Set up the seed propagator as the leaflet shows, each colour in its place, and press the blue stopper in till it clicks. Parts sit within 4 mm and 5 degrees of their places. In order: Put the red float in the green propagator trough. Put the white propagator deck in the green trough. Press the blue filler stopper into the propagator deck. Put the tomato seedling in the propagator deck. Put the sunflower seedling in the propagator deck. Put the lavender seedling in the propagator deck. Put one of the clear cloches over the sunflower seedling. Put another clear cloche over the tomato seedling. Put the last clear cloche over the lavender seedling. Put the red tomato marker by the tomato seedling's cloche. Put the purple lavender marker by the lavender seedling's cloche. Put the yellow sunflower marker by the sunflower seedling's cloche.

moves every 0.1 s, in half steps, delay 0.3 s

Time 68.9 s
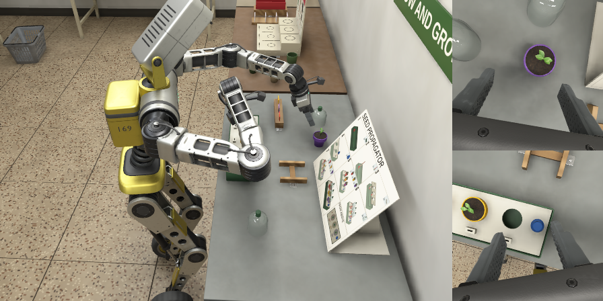C541 R523718515530595511536500407056e518682440 L589740567543590494487500401079e506691612

R534518402499524497500 L504506498
R534518402499524497496
R534516402501524496500
R530514412501522496500
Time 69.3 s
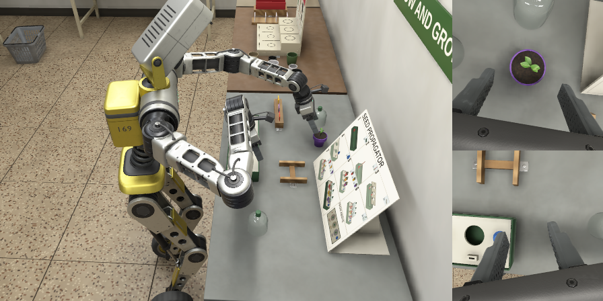C541 R529722496534594507520500402049e508684424 L591743564544590493485500401079e507693608

R527510424499518497500
R521508444501514498497
R513506463501508498500
R508502481499504497500
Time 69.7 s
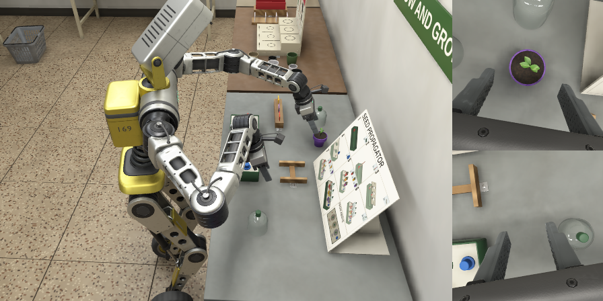C541 R535725476537593501504500400045e491686410 L591743564544590493485500401079e507693608

R504500493
hold
hold
hold
